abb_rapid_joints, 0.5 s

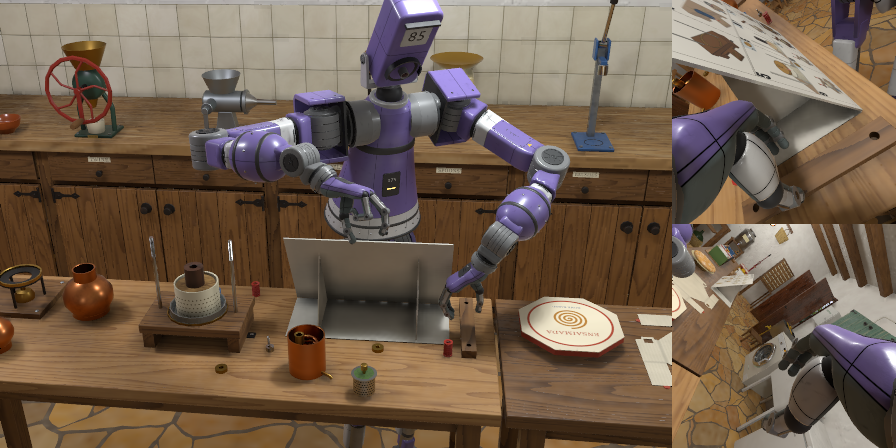R joints 108 83 -88 121 87 -33 -14, 478 -250 1211, 52 6 -85, 56 73 39, 58, tips 15 10 124, 24 83 125, 6 83 125, -10 41 66. L joints 80 34 -96 92 97 -59 -66, 379 57 891, 7 14 -99, 45 88 16, 52, tips 15 -13 124, 21 -80 125, 4 -80 125, -13 -81 122. Torso joints 522. Base. Camera 1866 -821 1959, -85 31 -43, 35 94 -2
T_ROB_R: MoveAbsJ [108.2,83.4,-88.3,120.7,87.3,-33.5,-14.3], vmax, fine, tool0;
T_ROB_R: g_MoveTo 58.1;
T_ROB_R: Set_thumb [15.3,10.1,124.3];
T_ROB_R: Set_index [23.5,83.0,125.1];
T_ROB_R: Set_middle [6.4,83.3,125.2];
T_ROB_R: Set_ring [-10.3,40.5,65.6];
T_ROB_L: MoveAbsJ [79.7,34.1,-95.7,92.4,97.2,-59.4,-66.2], vmax, fine, tool0;
T_ROB_L: g_MoveTo 51.7;
T_ROB_L: Set_thumb [15.1,-13.3,124.3];
T_ROB_L: Set_index [21.3,-79.9,125.2];
T_ROB_L: Set_middle [3.9,-80.2,124.9];
T_ROB_L: Set_ring [-13.0,-80.8,121.7];
Set_torso [522.4];
Set_base [0.0,0.0,0.0];

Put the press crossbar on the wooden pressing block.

T_ROB_R: MoveAbsJ [108.3,83.4,-88.2,120.7,87.4,-33.5,-14.4], vmax, fine, tool0;
T_ROB_R: g_MoveTo 58.2;
T_ROB_R: Set_thumb [14.6,9.9,124.3];
T_ROB_R: Set_index [23.5,83.2,125.1];
T_ROB_R: Set_middle [6.4,82.7,125.2];
T_ROB_R: Set_ring [-10.3,40.3,65.4];
T_ROB_L: MoveAbsJ [75.0,35.1,-97.6,89.8,95.1,-54.9,-69.9], vmax, fine, tool0;
T_ROB_L: g_MoveTo 47.9;
T_ROB_L: Set_thumb [15.1,-17.3,124.3];
T_ROB_L: Set_index [21.3,-76.9,125.2];
T_ROB_L: Set_middle [3.9,-78.2,124.9];
T_ROB_L: Set_ring [-13.0,-77.8,121.7];
Set_base [-0.1,-0.1,0.0];
